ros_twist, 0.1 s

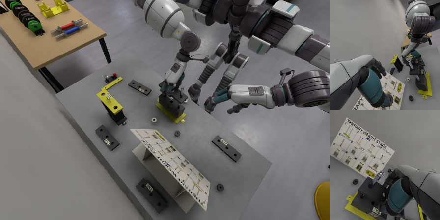R 581 -2 228, 0 0 -100, 100 -1 0, 50, tips 21 22 153, 30 92 155, 5 92 155. L 605 263 384, 18 -24 -95, -58 75 -30, 66, tips 21 -15 153, 30 -101 155, 5 -101 154. Base. Camera 985 303 881, -38 -33 -87, -70 72 3

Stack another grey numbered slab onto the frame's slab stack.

right_twist: {linear: {x: 0.004, y: -0.002, z: -0.173}, angular: {x: -0.02, y: 0.03, z: 0.00}}
right_gripper: {position: 0.035}
right_thumb: {thumb_x: 0.000, thumb_y: 0.000, thumb_z: 0.000}
right_index: {index_x: 0.000, index_y: 0.000, index_z: 0.000}
right_middle: {middle_x: 0.000, middle_y: 0.000, middle_z: 0.000}
left_twist: {linear: {x: 0.000, y: 0.000, z: 0.000}, angular: {x: 0.00, y: 0.00, z: 0.00}}
left_gripper: {position: 0.066}
left_thumb: {thumb_x: 0.000, thumb_y: 0.000, thumb_z: 0.000}
left_index: {index_x: 0.000, index_y: 0.000, index_z: 0.000}
left_middle: {middle_x: 0.000, middle_y: 0.000, middle_z: 0.000}
cmd_vel: {linear: {x: 0.000, y: 0.000}, angular: {z: 0.00}}
